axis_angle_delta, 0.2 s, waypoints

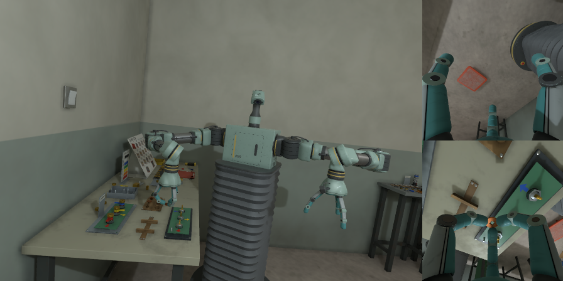R 491 -205 79, 0 -1 -100, -52 86 -1, 17, tips 0 -18 132, 14 8 132, -14 8 133. L 301 422 150, 0 0 -100, 7 -100 0, 142, tips 0 82 147, 71 -41 147, -71 -41 147. Base. Camera 1313 357 488, -90 -43 -11, -44 89 11

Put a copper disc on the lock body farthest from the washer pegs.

right position: 2.1 6.3 -0.2; rotation: 0.48 0.51 -0.71 0.7; gripper: 0.2; thumb: 0.0 0.3 -0.2; index: -0.5 -0.2 -0.3; middle: 0.4 -0.3 -0.3
left position: 0.0 0.0 0.0
base: 0.0 0.0 0.0
